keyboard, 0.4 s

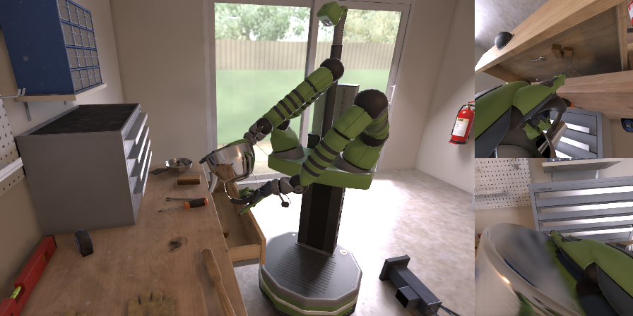R -22 435 1010, -16 80 -58, -99 -13 9, 32, tips 65 121 84, 27 162 112, 4 174 119. L -9 485 935, -95 -25 -19, 31 -76 -57, 0, tips 80 -109 90, 22 -37 66, 5 -40 62. Camera 584, 0 35 94, 100 -1 0

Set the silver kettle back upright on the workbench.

R> d2 r10 s6 k1 q2 l15 thumb -1 1 0 L> d15 r15 s6 k1 q2 l15
